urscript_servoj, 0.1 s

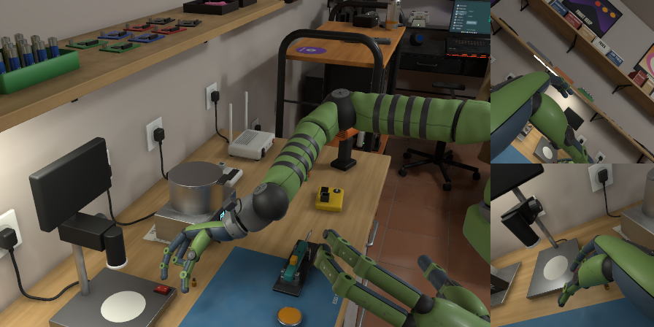R joints 60 75 66 101 27 -56 -29, 791 -366 888, 67 39 -63, 42 -90 -10, 32, tips 16 7 146, 15 74 144, 6 33 77. L joints 12 35 8 105 -76 -68 97, 669 75 1226, -5 -100 -1, -92 5 -40, 118, tips 15 27 141, 23 -110 144, 6 -110 144. Torso joints 518. Camera 959 389 1535, -35 -82 -45, -92 39 0
servoj([1.0500, 1.3150, 1.1519, 1.7628, 0.4707, -0.9696, -0.5021]) # right
rq_move(187) # right
set_thumb([0.016, 0.007, 0.146]) # right
set_index([0.015, 0.074, 0.144]) # right
set_middle([0.006, 0.033, 0.077]) # right
servoj([0.2173, 0.6075, 0.1393, 1.8366, -1.3192, -1.1817, 1.6986]) # left
rq_move(0) # left
set_thumb([0.015, 0.027, 0.141]) # left
set_index([0.023, -0.110, 0.144]) # left
set_middle([0.006, -0.110, 0.144]) # left
set_torso([0.518])

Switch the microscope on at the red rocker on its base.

servoj([1.0452, 1.3461, 1.1289, 1.7466, 0.4478, -0.9710, -0.4967]) # right
rq_move(189) # right
set_thumb([0.015, 0.007, 0.146]) # right
set_middle([0.007, 0.033, 0.079]) # right
